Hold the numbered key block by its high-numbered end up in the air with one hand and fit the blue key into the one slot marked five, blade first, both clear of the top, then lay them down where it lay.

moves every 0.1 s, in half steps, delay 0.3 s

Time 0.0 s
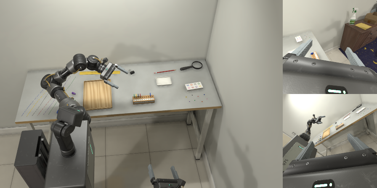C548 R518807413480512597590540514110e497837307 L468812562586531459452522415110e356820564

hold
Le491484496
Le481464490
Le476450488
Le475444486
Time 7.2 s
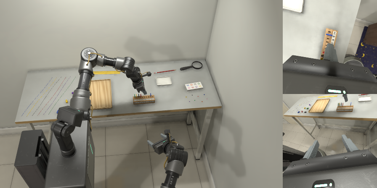C548 R514838472458553573587500550076e516815366 L503861579536593503509500400000e419780578

L499498498500500500540
L499500498500500500538
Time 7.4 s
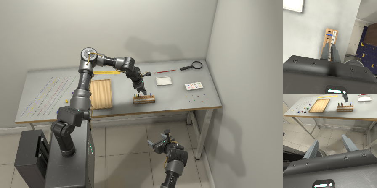C548 R514838472458553573587500550076e516815366 L503861579536593503509500400023e419780578

hold
L500500500
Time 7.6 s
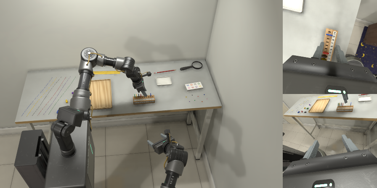C548 R514838472458553573587500550076e516815366 L503861579536593503509500400052e419780578

hold
hold
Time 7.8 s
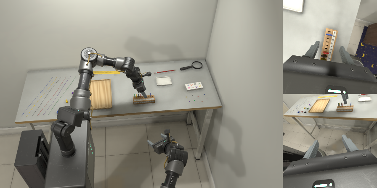C548 R514838472458553573587500550076e516815366 L503861579536593503509500400076e419780578

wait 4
L500510500
L502530499
L502546499
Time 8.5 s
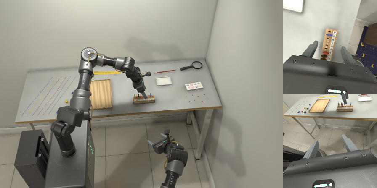C548 R514838472458553573587500550076e516815366 L503861579536593503509500400076e419780578

L502548499
L500544500
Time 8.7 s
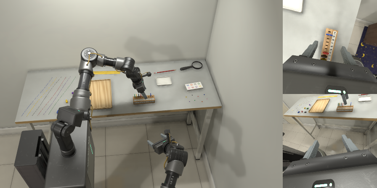C548 R514838472458553573587500550076e516815366 L503862579536593503509500400076e419780578

L500538500500500500500
L500534500
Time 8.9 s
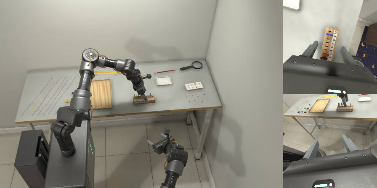C548 R514838472458553573587500550076e516815366 L504869579536593503509500400076e420783579

L502530499
L502522499
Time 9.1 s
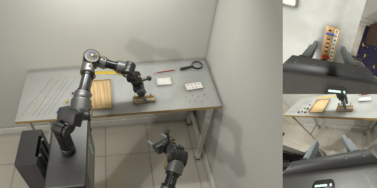C548 R514838472458553573587500550076e516815366 L504873580536593503509500400076e421785580

L500510500500500500500
hold
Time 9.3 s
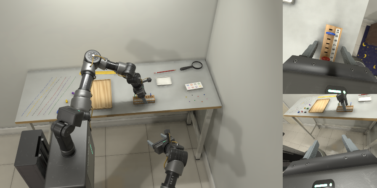C548 R514838472458553573587500550076e516815366 L504875579536593503509500400076e422786580

hold
hold
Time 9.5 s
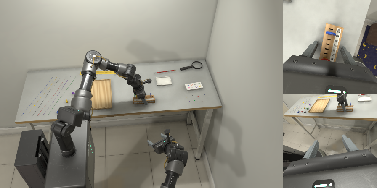C548 R514838472458553573587500550076e516815366 L504877579536593503509500400076e423787580

L500500500500500500460
L502500499500500500460
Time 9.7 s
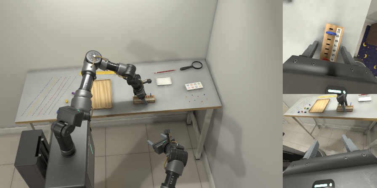C548 R514838472458553573587500550076e516815366 L504877579536593503509500400076e423787580

L501500497500500500460
L499500498500500500460
L500500500500500500460
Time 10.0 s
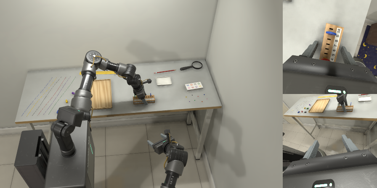C548 R514838472458553573587500550076e516815366 L504877580536593503509500400076e423787580

L500496500500500500490
L500486500500500500490
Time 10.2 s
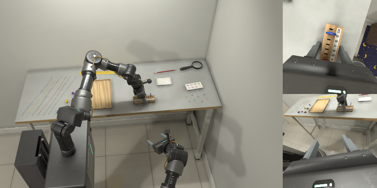C548 R514838472458553573587500550076e516815366 L504878579536593503509500400050e423787580

L500468500500500500490
L499446498
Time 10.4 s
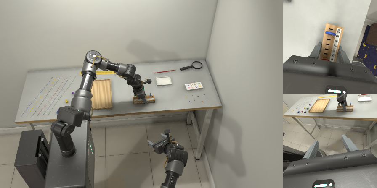C548 R514838472458553573587500550076e516815366 L504878579536593503509500400049e423787580

L501428497
L501430497
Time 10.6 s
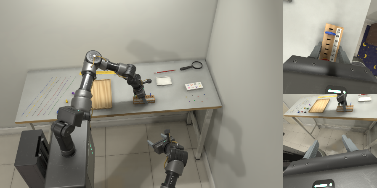C548 R514838472458553573587500550076e516815366 L504877579536593503509500400049e423787580

L499444498
L500468500
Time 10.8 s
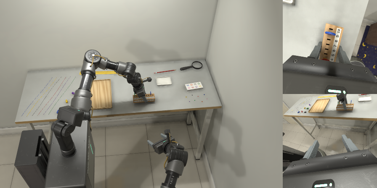C548 R514838473458553573587500550076e516815366 L504872580536593503509500400049e421785579

hold
hold
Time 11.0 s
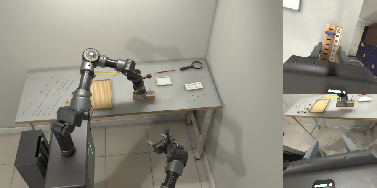C548 R514838472458553573587500550076e516815366 L504865579536593503509500400049e420781579

hold
hold
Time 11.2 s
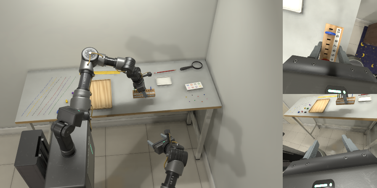C548 R514838472458553573587500550076e516815366 L504861579536593503509500400049e420779578

hold
hold
L499496498
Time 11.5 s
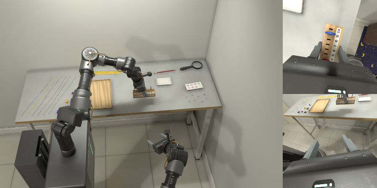C548 R514838472458553573587500550076e516815366 L504861579536593503509500400049e420779578

hold
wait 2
L498496474500510500500
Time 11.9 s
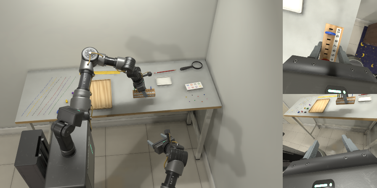C548 R514838472458553573587500550076e516815366 L504861579536593503509500400049e420779578

L497494445500520500500
L497492420500530500500
L496490410501534502500
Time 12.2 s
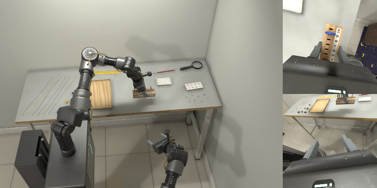C548 R514838472458553573587500550076e516815366 L504861579536593503509500400049e420779578

L496490401501538502500
L494490397498540501500
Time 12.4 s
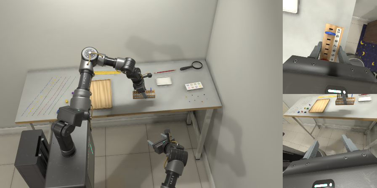C548 R514838473458553573587500550076e516815366 L504861575536593501502500400049e420778578

L495490395498540501500
L494490397498540501500
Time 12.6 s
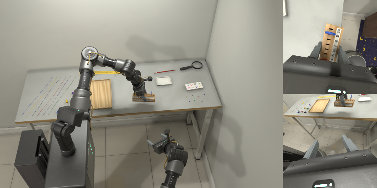C548 R514838472458553573587500550076e516815366 L504860566536593497491501400049e421776577

L495490399500540500500
L494490402500538500500
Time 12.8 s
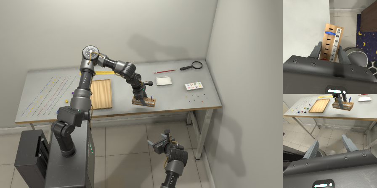C548 R514838472458553573587500550076e516815366 L503859555534594492477501403049e423774576

L494490406498536501500
L494490411498534501500
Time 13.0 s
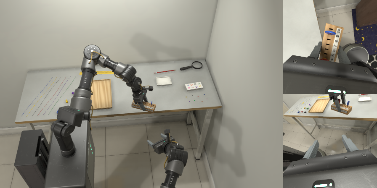C548 R514838472458553573587500550076e516815366 L503858545533594488464501407049e426771574

L495492417498532501500
L494492420500532500500
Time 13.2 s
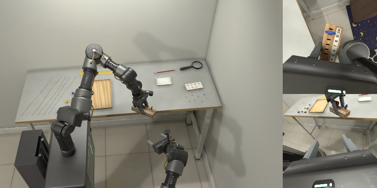C548 R514838472458553573587500550076e516815366 L503858535531594484451501413049e430768572

L495492426499530498500e537484476
R498502501 L495492430499528498500e535486477
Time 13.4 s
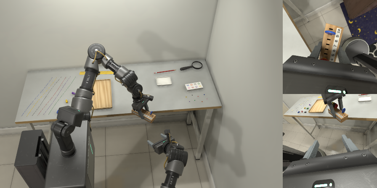C548 R514838472458553573587500550076e516815366 L502857524528594479439500421049e436763568

R488516515 L495492437498524501500
R477532530 L496492439498522501500
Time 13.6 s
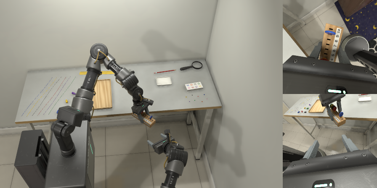C548 R514838472458553573587500550076e516815366 L501856516525594476431501428049e440761565

R473540539 L497494445500520500500
R473540539 L497496450500520500500
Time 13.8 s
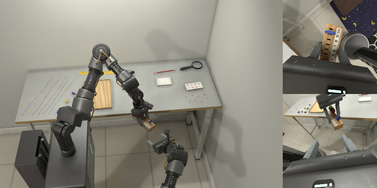C548 R514839472458553573587500550076e516815366 L501856511524594475426501433049e442761564

R475536538 L496494457500518500500
R476532537 L496494462500516500500
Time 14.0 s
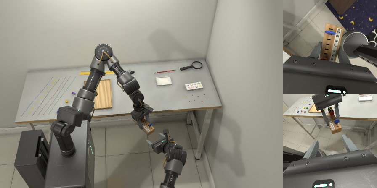C548 R512842475458553573587500550076e516817368 L501855505522594472421500439049e445759561

R479528533 L499496476
R482524530 L500498491
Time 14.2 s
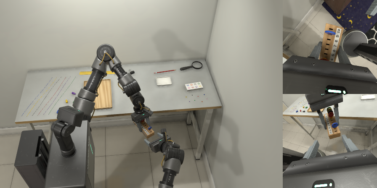C548 R509846479458553573587500550076e515820371 L501855500520594471417500445049e449757558

R484520526
R487516523
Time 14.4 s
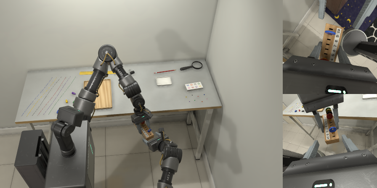C548 R506850484458553573587500550076e514823376 L500854495518594470413500450049e452755555

R491510514
hold
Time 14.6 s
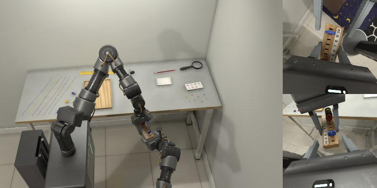C548 R505852486458553573587500550076e514824377 L500854495517594470413500451049e452755555

hold
hold
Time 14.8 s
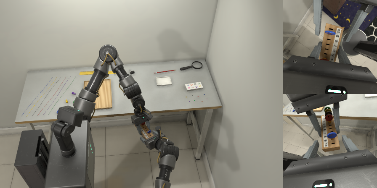C548 R504853489458553573587500550076e513825379 L500854495518594470413500451049e452756555

hold
R500498500500500500460
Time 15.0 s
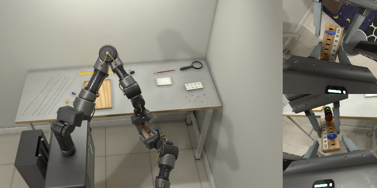C548 R503854489458553573587500550076e513825379 L500854495518594470413500451049e452756555

R500498500500500500460
R499498498500500500460
R499500498
R500500500500500500460
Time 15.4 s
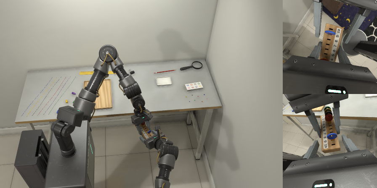C548 R503854489458553573587500550076e513825379 L500854495518594470413500451049e452756555

R497500499500500500460
R497500499500500500490
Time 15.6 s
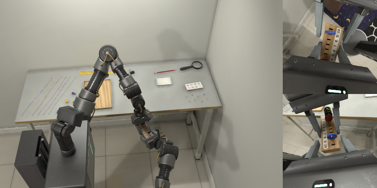C548 R503854489458553573587500550062e513825379 L500854495518594470413500451049e452756555

R497500499500500500490
R499500498500500500490
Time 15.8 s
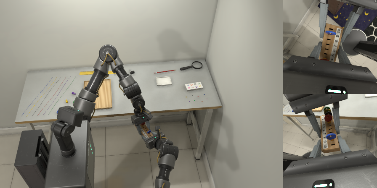C548 R503854489458553574587500550050e513825379 L500854495517594470413500451049e452756555

hold
L500498500
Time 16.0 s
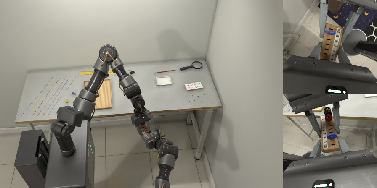C548 R503854489458553574587500549050e513825379 L500854495517594470413500451049e452756555

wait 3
L500500500500500500510
hold
hold
L500498500
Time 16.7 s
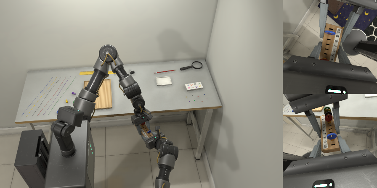C548 R503854489458553574587500550050e513825379 L500854495517594470413500451049e452756555

hold
hold
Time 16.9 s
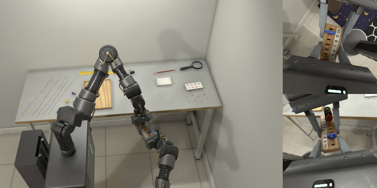C548 R503854489458553573587500550050e513825379 L500855495517594470413500451059e452756555

hold
hold
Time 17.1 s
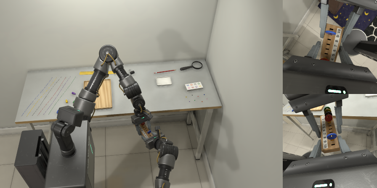C548 R503854489458554573587500550050e513825379 L500854495517594470413500451059e452756555

L498490501
L498470501
L500456500
L503450496501500497500
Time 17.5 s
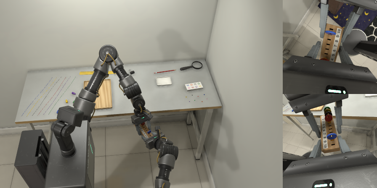C548 R503854489458553573587500550050e513825379 L500854495517594470413500451059e452756555

L512460489503500494500e491484491
R500498500 L525476478504500491500e514496488
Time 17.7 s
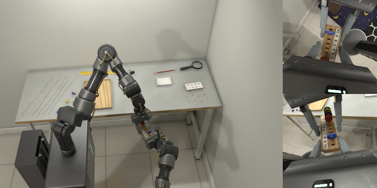C548 R503854489458553573587500550050e513825379 L500850495517594470413500451059e449753555

L528494472506500490500e530502484
L526506473504500491500e536504482
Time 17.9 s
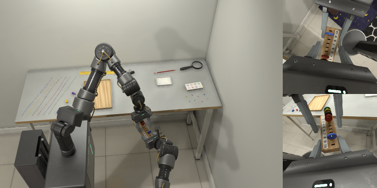C548 R503854489458553573587500550050e513825379 L501845494519594471413503451059e447751554

L520510474e536510486
L515512477501498497500e533514490
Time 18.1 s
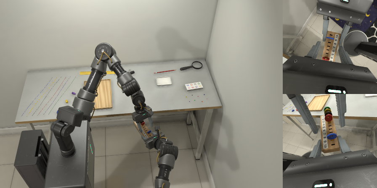C548 R503854489458553573587500550050e513825379 L503844492522593472413505451059e448751554

L510512484e522514495
hold
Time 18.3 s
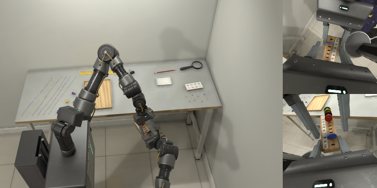C548 R503854489458553573587500550050e513825379 L506845490524593473413509451059e452751552

hold
hold
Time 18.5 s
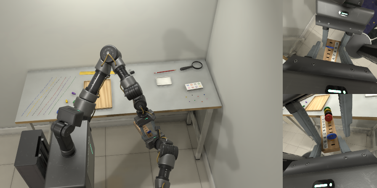C548 R503854489458554573587500550050e513825379 L507847487525593474414509450059e457753550

hold
L502502499500500500460
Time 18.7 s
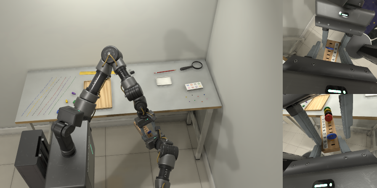C548 R503854489458553573587500550050e513825379 L508847487525593474414509450059e457754550

L502502499500500500460
L500500500502500499460
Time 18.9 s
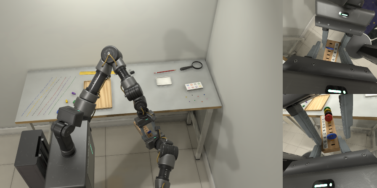C548 R503854489458553573587500550050e513825379 L507847487525593474414509450059e457754550

L497500499502500499460
hold
